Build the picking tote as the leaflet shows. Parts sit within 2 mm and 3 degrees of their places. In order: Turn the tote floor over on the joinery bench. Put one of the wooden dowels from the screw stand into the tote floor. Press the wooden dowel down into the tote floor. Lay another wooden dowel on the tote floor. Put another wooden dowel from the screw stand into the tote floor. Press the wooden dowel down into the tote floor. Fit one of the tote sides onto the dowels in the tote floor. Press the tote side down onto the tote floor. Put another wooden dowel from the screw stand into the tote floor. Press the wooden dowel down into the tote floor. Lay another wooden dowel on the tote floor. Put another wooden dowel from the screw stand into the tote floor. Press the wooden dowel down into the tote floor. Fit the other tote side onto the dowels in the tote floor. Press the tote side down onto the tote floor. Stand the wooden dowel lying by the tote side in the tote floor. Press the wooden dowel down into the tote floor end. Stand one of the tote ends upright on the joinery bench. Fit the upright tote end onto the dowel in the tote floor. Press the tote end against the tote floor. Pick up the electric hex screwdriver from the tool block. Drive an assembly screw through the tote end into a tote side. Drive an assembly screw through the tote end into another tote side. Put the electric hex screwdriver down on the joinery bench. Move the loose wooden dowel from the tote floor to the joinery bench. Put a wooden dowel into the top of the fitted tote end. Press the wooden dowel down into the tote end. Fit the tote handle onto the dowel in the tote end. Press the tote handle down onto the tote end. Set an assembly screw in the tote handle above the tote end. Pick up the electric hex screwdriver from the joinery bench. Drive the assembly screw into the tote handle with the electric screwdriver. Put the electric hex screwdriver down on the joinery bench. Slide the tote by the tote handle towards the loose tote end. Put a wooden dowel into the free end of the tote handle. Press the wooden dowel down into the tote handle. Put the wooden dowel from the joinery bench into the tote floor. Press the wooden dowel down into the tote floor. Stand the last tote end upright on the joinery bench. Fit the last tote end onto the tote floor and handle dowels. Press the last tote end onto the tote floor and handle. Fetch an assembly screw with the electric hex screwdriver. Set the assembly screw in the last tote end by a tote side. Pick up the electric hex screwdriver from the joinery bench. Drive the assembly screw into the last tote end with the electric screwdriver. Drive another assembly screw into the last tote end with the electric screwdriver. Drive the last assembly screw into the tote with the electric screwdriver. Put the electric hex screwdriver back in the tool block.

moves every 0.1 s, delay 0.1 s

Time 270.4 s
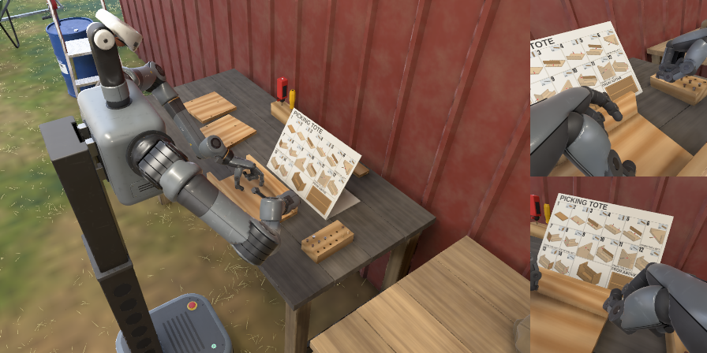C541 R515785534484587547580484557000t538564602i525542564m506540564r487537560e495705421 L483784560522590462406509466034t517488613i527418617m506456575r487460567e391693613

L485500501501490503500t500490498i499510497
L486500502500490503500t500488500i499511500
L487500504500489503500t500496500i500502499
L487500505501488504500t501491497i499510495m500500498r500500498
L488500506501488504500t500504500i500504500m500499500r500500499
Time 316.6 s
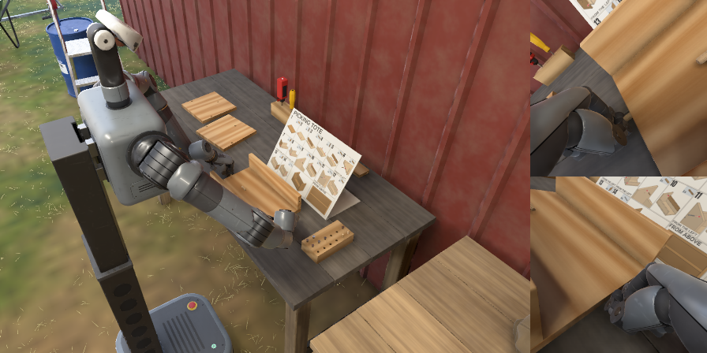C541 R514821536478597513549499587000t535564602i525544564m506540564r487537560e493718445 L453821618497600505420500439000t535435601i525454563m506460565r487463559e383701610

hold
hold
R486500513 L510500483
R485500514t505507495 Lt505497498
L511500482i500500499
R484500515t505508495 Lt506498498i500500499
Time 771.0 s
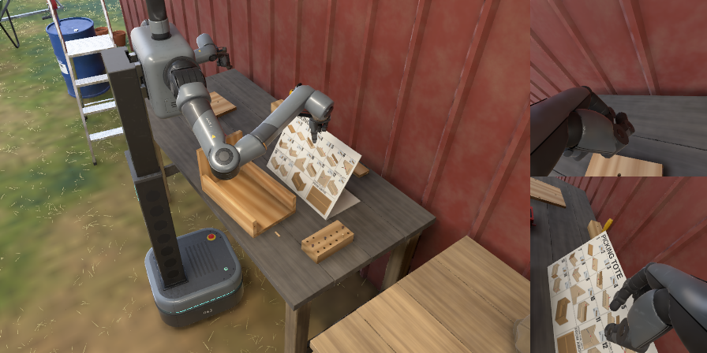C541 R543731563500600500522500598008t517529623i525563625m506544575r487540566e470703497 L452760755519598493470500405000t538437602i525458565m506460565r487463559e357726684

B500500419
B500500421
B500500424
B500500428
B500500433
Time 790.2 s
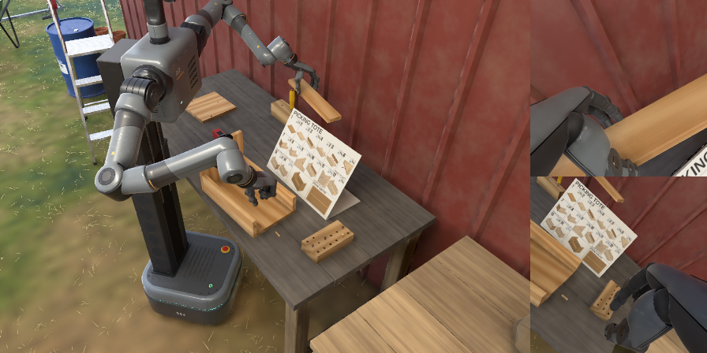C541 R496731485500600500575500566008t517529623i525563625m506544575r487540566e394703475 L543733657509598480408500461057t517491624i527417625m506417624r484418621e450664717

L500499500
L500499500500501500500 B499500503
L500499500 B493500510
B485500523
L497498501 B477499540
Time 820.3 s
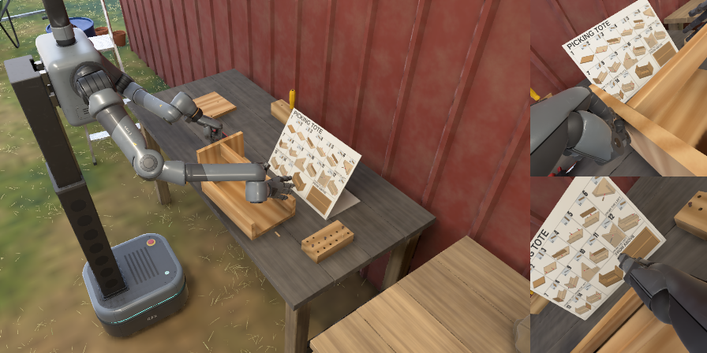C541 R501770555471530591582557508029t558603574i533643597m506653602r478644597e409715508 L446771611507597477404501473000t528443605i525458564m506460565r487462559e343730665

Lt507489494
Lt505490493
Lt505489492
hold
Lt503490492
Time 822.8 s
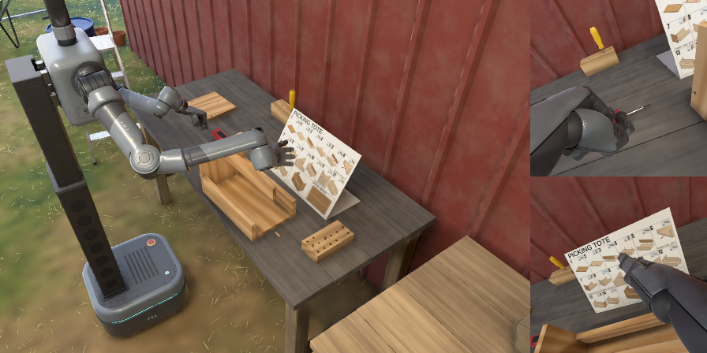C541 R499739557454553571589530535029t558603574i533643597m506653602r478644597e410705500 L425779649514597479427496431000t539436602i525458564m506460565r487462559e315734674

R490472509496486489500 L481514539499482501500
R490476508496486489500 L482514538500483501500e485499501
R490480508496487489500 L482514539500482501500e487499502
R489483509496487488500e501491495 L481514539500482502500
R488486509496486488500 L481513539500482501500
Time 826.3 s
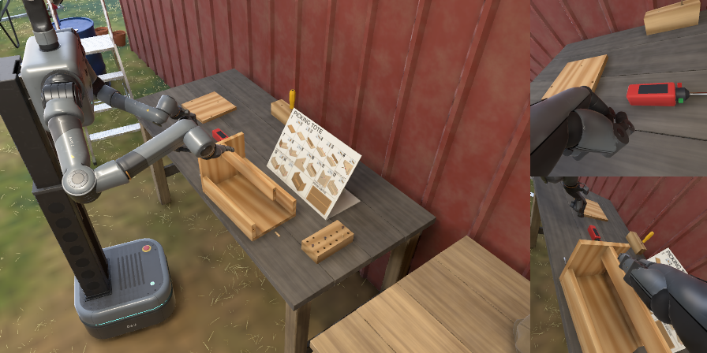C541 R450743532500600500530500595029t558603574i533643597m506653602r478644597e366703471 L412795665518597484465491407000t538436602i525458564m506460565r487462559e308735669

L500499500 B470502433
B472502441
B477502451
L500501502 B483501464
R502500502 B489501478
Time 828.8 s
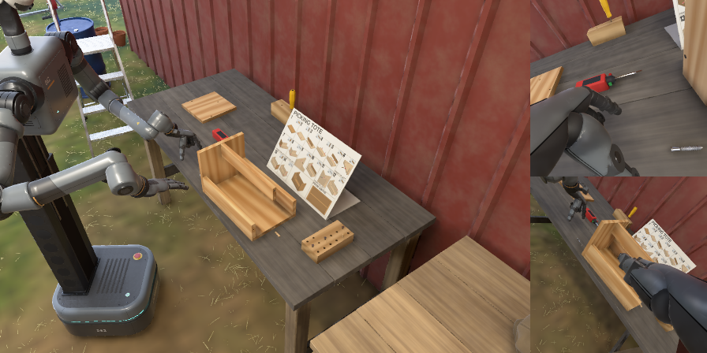C541 R413743492500600500555500583029t558603574i533643597m506653602r478644597e315703456 L414795630513597480441491420067t518511622i529398625m506457575r487460566e314735663

L502502498t500498501i500502501
L511514486t500492502i499509501
L521526473t500489502i499511501
L526531467t500487501i499511500
L524530468500499499500i499511493
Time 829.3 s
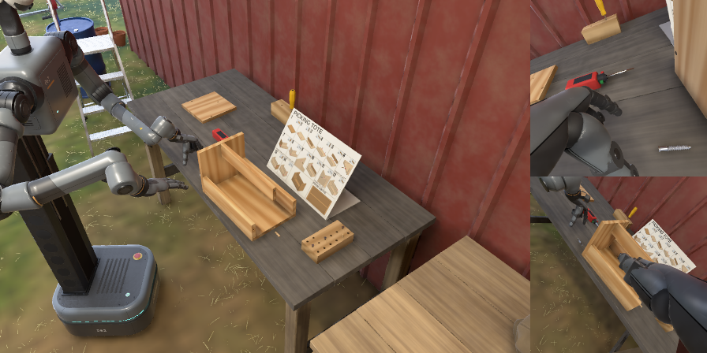C541 R413743492500600500555500583029t558603574i533643597m506653602r478644597e315703456 L418801624513597480441491420060t517507623i528404625m506456575r487460567e320736657

L514518480i499511489
L504505494i499511485
Lt499499496i499510490
Lt499494491i499511495
Lt500489484i499510499
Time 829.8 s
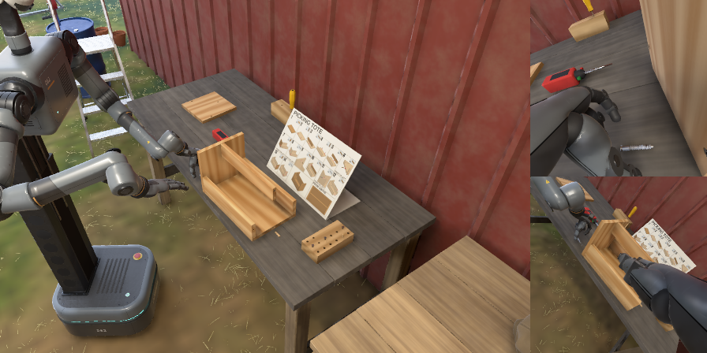C541 R413743492500600500555500583029t558603574i533643597m506653602r478644597e315703456 L425810615513597480441492419040t517496623i527423610m506456575r487460567e328737647

Lt500490487i499511500
Lt500491492i499505500
Lt500490498i500504500
Lt500489499
Lt501494499i500503499
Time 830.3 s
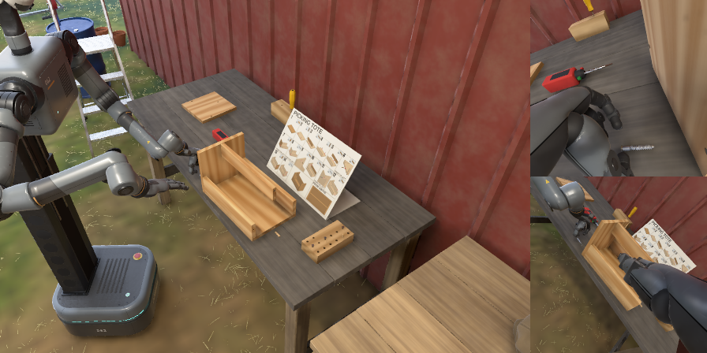C541 R413743492500600500555500583029t558603574i533643597m506653602r478644597e315703456 L425810615514597480442492419018t517481608i526436609m506456575r487460567e328737648

Lt501491496i499512494m500500498r500500498
Lt500501500i500499500m500500501r500501500
Lt499498501i500496502m500500501r500500501
Lm500500501r500500501
Li500498501
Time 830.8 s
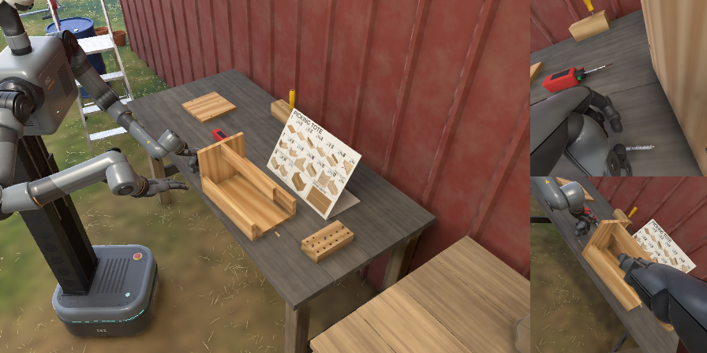C541 R413743492500600500555500583029t558603574i533643597m506653602r478644597e315703456 L425810615514597480442492419009t517472608i525438609m506456575r487460567e328737648

Lt500499500
hold
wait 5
L500507499500503500500
L500514498500505500500
L500514498500504500500
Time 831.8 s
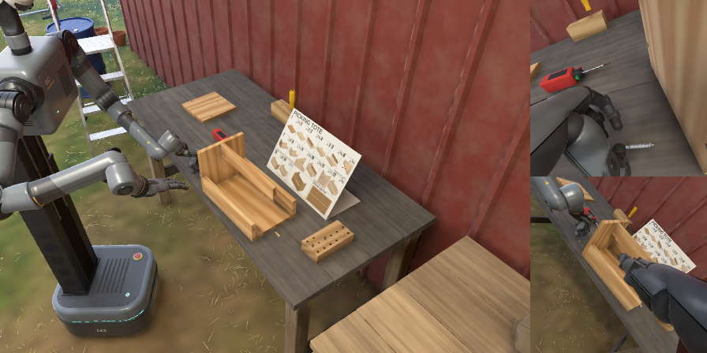C541 R413743492500600500555500583029t558603574i533643597m506653602r478644597e315703456 L425813615513597480439492422008t517471608i525437609m506456575r487460567e329737647

L500511499500503500500
L500509500
L500508500
L500508500e504499500
L500506499
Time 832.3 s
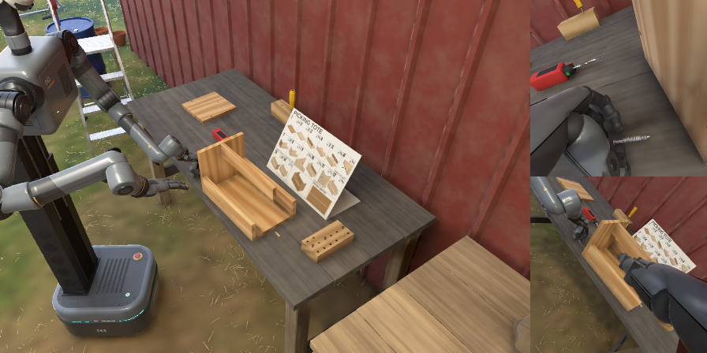C541 R413743492500600500555500583029t558603574i533643597m506653602r478644597e315703456 L425818615512597479436492423008t517471608i525437609m506456575r487460567e329737646

L500504500
L500501500
hold
Lt501498500i500503500
Lt500496500i499505500
Lt500496500i499505500
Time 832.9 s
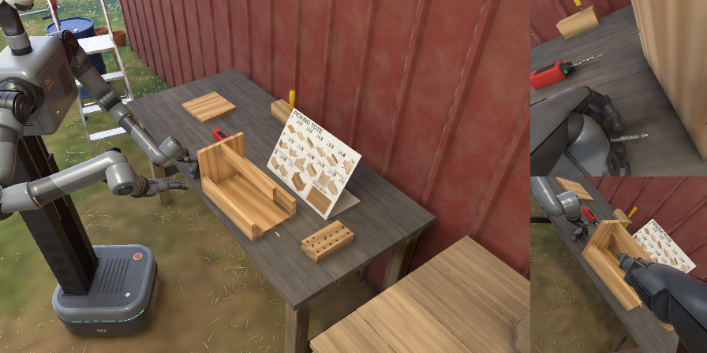C541 R413743492500600500555500583029t558603574i533643597m506653602r478644597e315703456 L425819614512597479436492423007t517470608i525437609m506456575r487460567e330737646

Lt500497500i500505500
Lt500498500i499505500
Lt500497500i499505500
Lt500497500i499506500
Lt500496500
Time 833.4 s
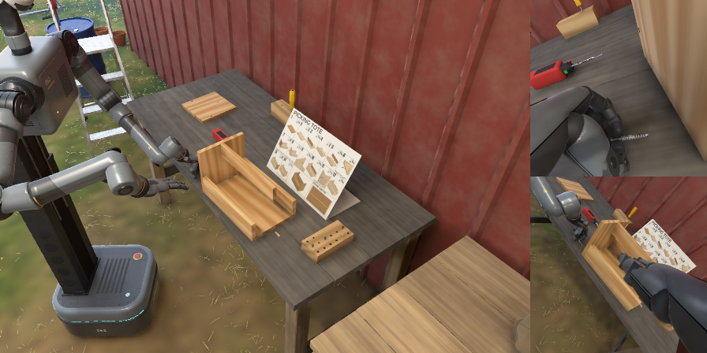C541 R413743492500600500555500583029t558603574i533643597m506653602r478644597e315703456 L425819615512597479437492423000t517465608i525446609m506456575r487460567e330737646

Lt500500499i500501499
Lt501498498i500502498m500500499r500500499
Lt501496497i500504497m500500497r500500497
Lt501496498
Lm500500497r500500497
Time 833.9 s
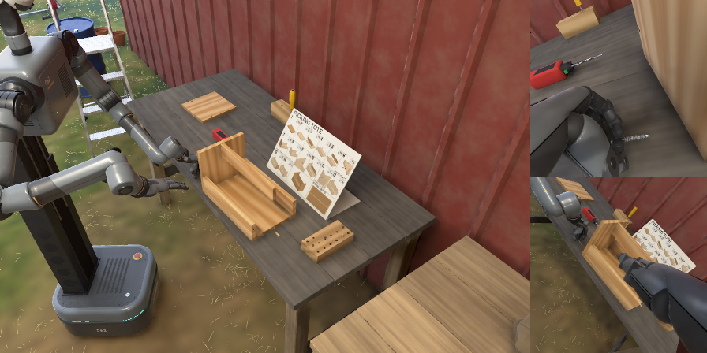C541 R413743492500600500555500583029t558603574i533643597m506653602r478644597e315703456 L425819615512597479437492423000t517465608i524448609m506456574r487460566e330737646

Lt501497499i500503499m500500497r500500497
Lm500500497
Lm500500497r500499498
Lt500497499
hold
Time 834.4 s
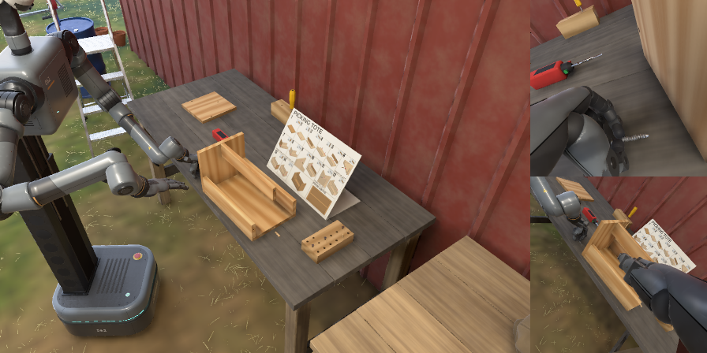C541 R413743492500600500555500583029t558603574i533643597m506653602r478644597e315703456 L425819615512597479437492423000t517465608i524448609m506456569r487459561e330737646

hold
L500497500
L500494500
L500493500
L500493500
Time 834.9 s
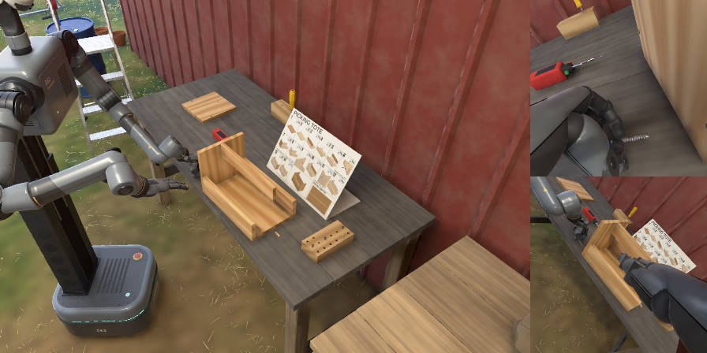C541 R413743492500600500555500583029t558603574i533643597m506653602r478644597e315703456 L425818614512597479436492423000t517465608i524449610m506456568r487459561e330737647

L500493500
L500493501
L500491501
L500488500
L499488500
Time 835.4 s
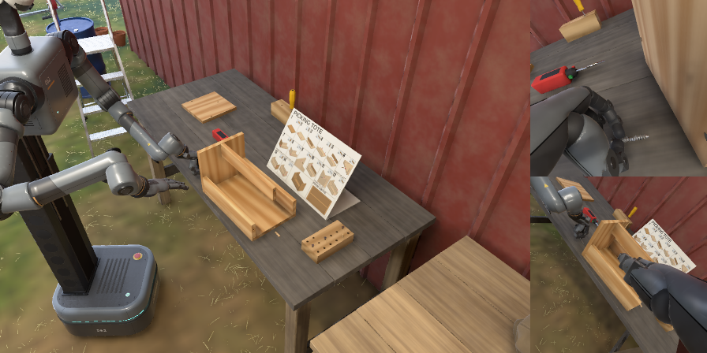C541 R413743492500600500555500583029t558603574i533643597m506653602r478644597e315703456 L425814615512597479437492423000t517465608i524449610m506456568r487459561e329737648

L499489500
L500493500
L500497500
hold
hold
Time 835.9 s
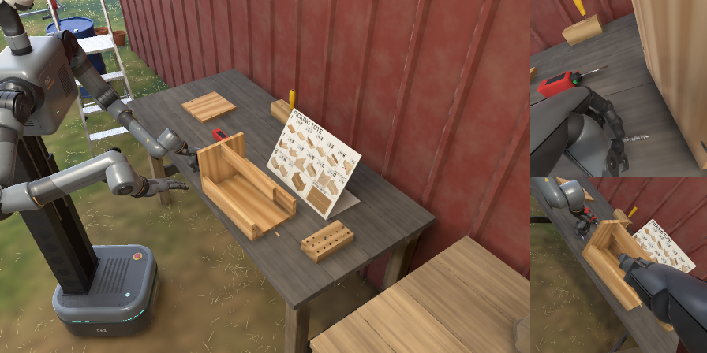C541 R413743492500600500555500583029t558603574i533643597m506653602r478644597e315703456 L425809615512597479437492423000t517465608i524449610m506456568r487459561e328737649

L500481500
L500461500e498497511
L500453500e499496512
L501453501e500497509
L503456504500499500500i500503498e502497507
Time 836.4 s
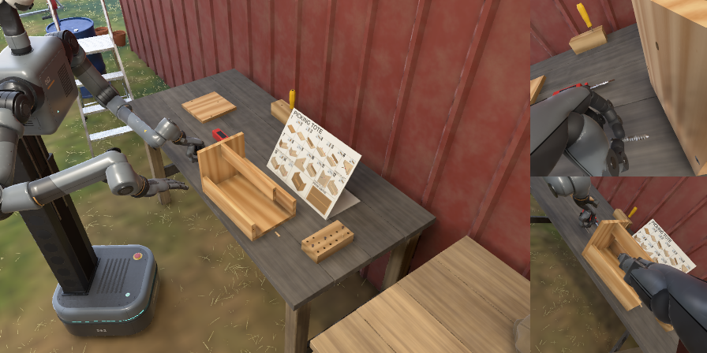C541 R413743492500600500555500583029t558603574i533643597m506653602r478644597e315703456 L425793615513597479436492423000t517465608i524449610m506456568r487459561e327736653

L506462508500498501500t501496498e505497505
L510472513499497500500t501495498i500504498m500500499r500500499e507497504
L514482518499495500500e508496504
L519492526499493500500t501496498i500503498
L521498530499493499500
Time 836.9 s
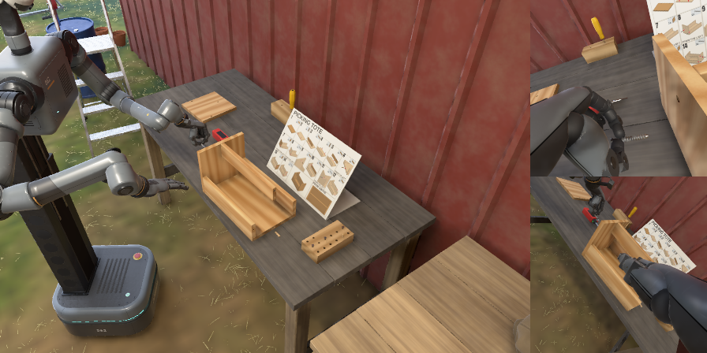C541 R413743492500600500555500583029t558603574i533643597m506653602r478644597e315703456 L430777622514597479442491419000t517464608i524449610m506456567r487459560e330734656

L514500520500496499500m500500501r500500501
L505500508
hold
hold
hold
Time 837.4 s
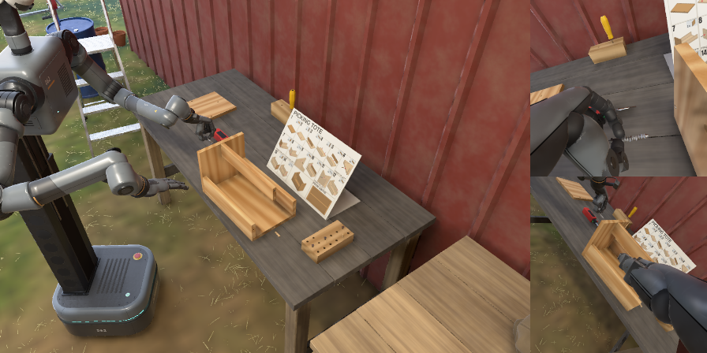C541 R413743492500600500555500583029t558603574i533643597m506653602r478644597e315703456 L435777629516597479446491416000t517464608i524448609m506456568r487459561e332733657

hold
L506501492499501500500
L511501485498502499500
L513501482498502499500
L512501483499502499500
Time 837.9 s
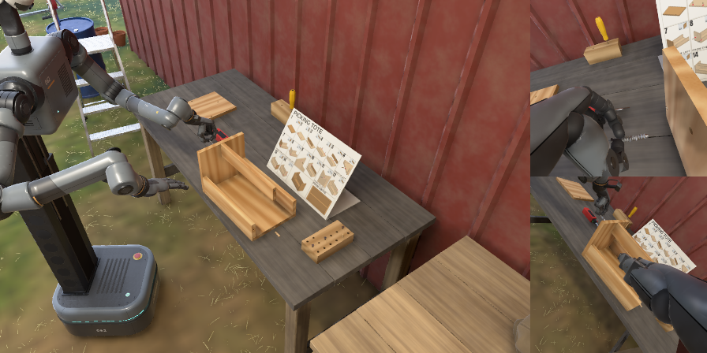C541 R413743492500600500555500583029t558603574i533643597m506653602r478644597e315703456 L438777625516596477444490418000t517464608i524448609m506456568r487459561e334733655

L511500485
L510500487499501499500
L509500489
L506500491
L503500495
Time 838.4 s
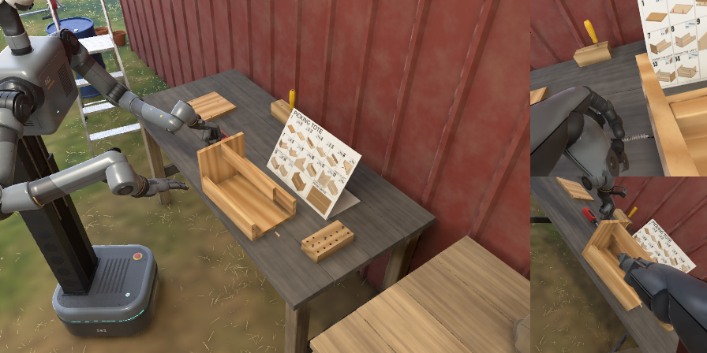C541 R413743492500600500555500583029t558603574i533643597m506653602r478644597e315703456 L444777617517596476442489419000t517464608i524448609m506456568r487459561e340732650

L501500498
L501500499
L502500498
L502500497
L503499496
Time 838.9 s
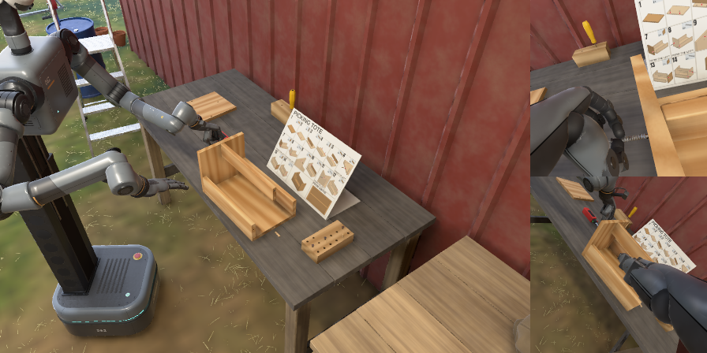C541 R413743492500600500555500583029t558603574i533643597m506653602r478644597e315703456 L445778616517596476442489419000t517464608i524448609m506456568r487459561e342732648

L503499497
L502500497
L502500497e504498501
L502500497
L502500498
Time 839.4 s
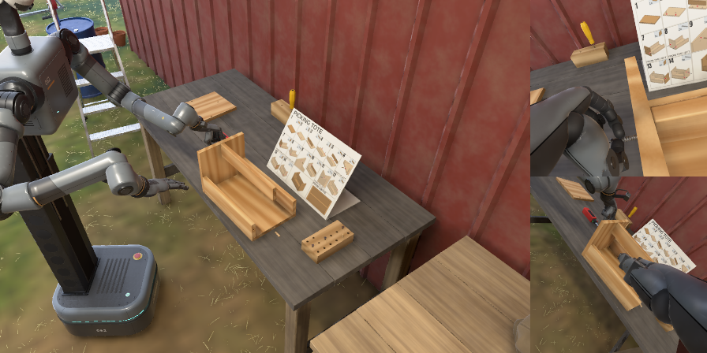C541 R413743492500600500555500583029t558603574i533643597m506653602r478644597e315703456 L447777614517596476442490419000t517464608i524448609m506456568r487459561e343731647

L502500497
L502499497
L502499497
L501500498
hold
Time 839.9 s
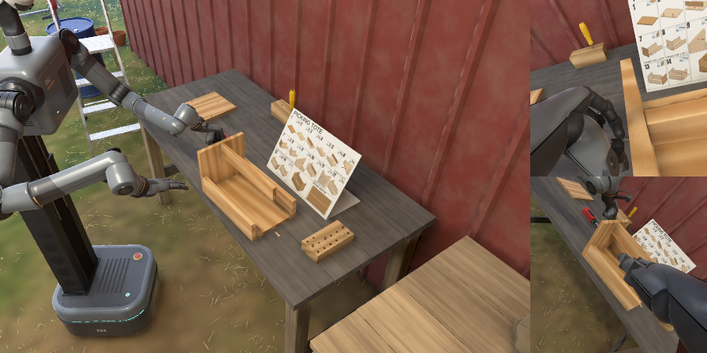C541 R413743492500600500555500583029t558603574i533643597m506653602r478644597e315703456 L448777612517596476442490419000t517464608i524448609m506456568r487459561e345730646

L500500500
hold
hold
L501500499
L501500498
L501500498
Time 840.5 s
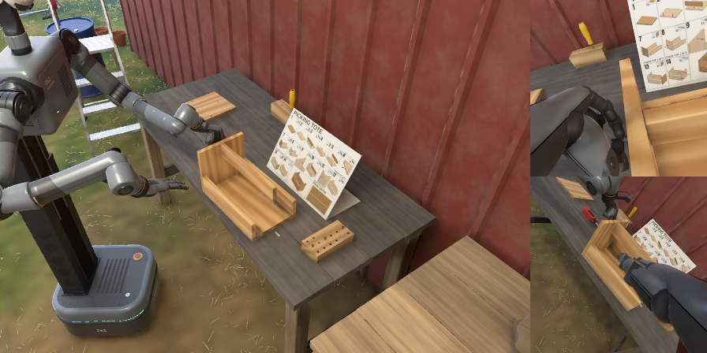C541 R413743492500600500555500583029t558603574i533643597m506653602r478644597e315703456 L448777612517596476442489419000t517464608i524448609m506456568r487459561e345730646

L502500498
hold
hold
hold
Lt501498499
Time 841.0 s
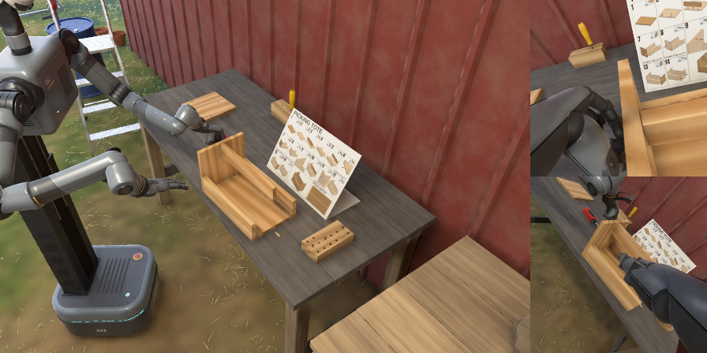C541 R413743492500600500555500583029t558603574i533643597m506653602r478644597e315703456 L449777612517596476442489419000t517464608i524448609m506456568r487459561e346730645

Lt500499500i500501500
Lt500501500i500499500
Lt500502500i500498500
Lt500503500i500497500
Lt500503500i500497500
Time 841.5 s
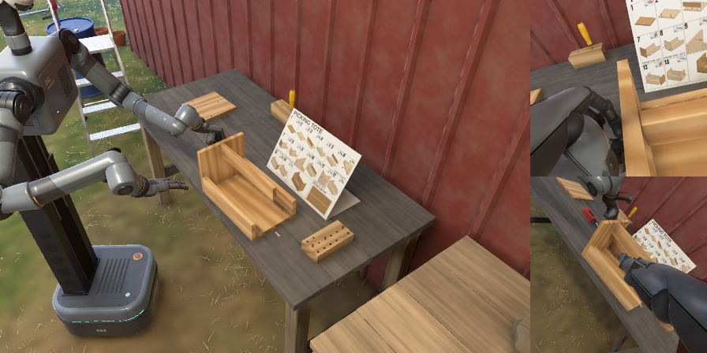C541 R413743492500600500555500583029t558603574i533643597m506653602r478644597e315703456 L449777611517596476442489419000t517466608i525446609m506456568r487459561e346730645

Lt500506500i501491500m500500503r500501502
Lt500508501i501489500m500500504r500501504
Lt501505500m500500505r500501504
Lt501501500r500500503
Lm500500502r500500502
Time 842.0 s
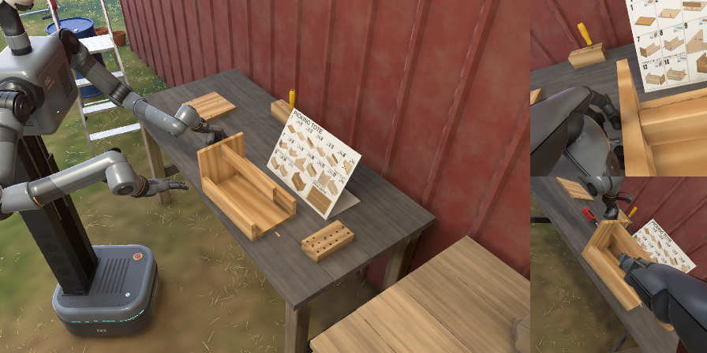C541 R413743492500600500555500583029t558603574i533643597m506653602r478644597e315703456 L449777611517596476442489419011t517473608i526435610m506456574r487460565e346730645

Lm500500501
Lm500500501
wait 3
L499499500
L498493501
L498488503
L495487507
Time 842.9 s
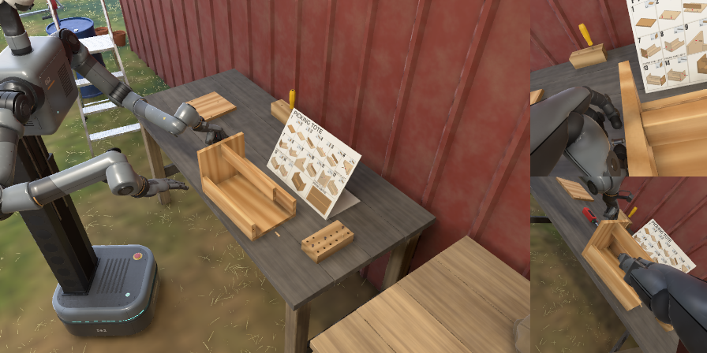C541 R413743492500600500555500583029t558603574i533643597m506653602r478644597e315703456 L448775612517596476442490419011t517472608i526435610m506456575r487460566e346730645

L492488511
L487492518
L482495524
L479496527
L480496525e480501521
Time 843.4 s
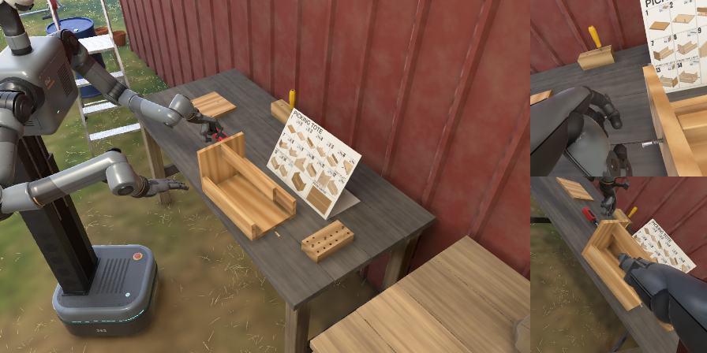C541 R413743492500600500555500583029t558603574i533643597m506653602r478644597e315703456 L441771621517596476442490419011t517472608i526435610m506456575r487460566e340732652

L488498516
hold
hold
hold
hold
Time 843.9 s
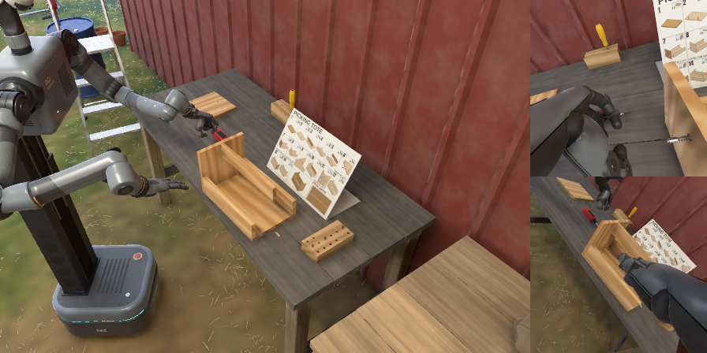C541 R413743492500600500555500583029t558603574i533643597m506653602r478644597e315703456 L437770626517596476442490419011t517472608i526435610m506456575r487460566e334732658

L499500500
L498500501
hold
hold
hold
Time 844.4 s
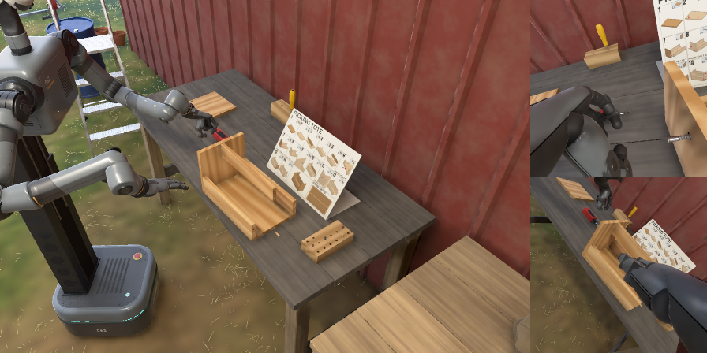C541 R413743492500600500555500583029t558603574i533643597m506653602r478644597e315703456 L437770626517596476442490419011t517472608i526435610m506456575r487460566e334732658

Lt500501501i500499502m500500501
Lt499507508i501491510m500499512r500501505
Lt499521514i502476515m500489531r500499524
Lt500531513i503468511m500461545r499473549
Lt500532505i502473503m500441535r496445549
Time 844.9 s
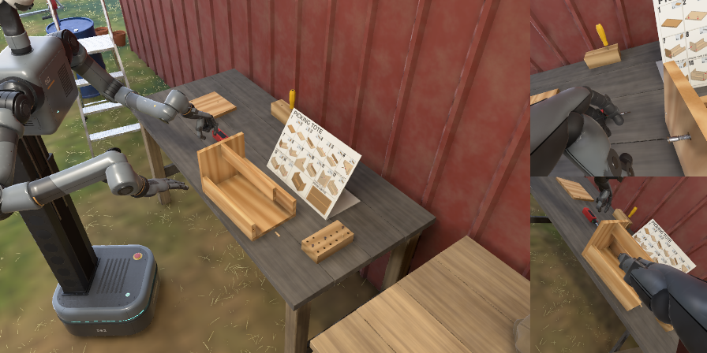C541 R413743492500600500555500583029t558603574i533643597m506653602r478644597e315703456 L437770626517596476442490419036t516486620i527416624m506452598r487461583e334732658

Li501486499m500456517r495437527
Li501493499m500475502r497463505
Lm500489499r498481497
hold
Lm500496500
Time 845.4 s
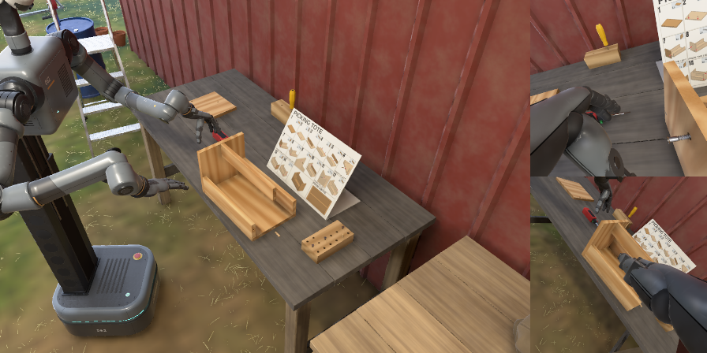C541 R413743492500600500555500583029t558603574i533643597m506653602r478644597e315703456 L437770626517596476442490419096t516512622i529394623m506395625r482396621e334732658

hold
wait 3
L501509518499503498500t500496502i500504501m500501500r500502500
L503517537499506497500t500486502i499511501m500507500r501507500
L504520545499507496500t500482502i499515501m500512500r501512500
L504520546498506495500i499512500m500512500r501512500
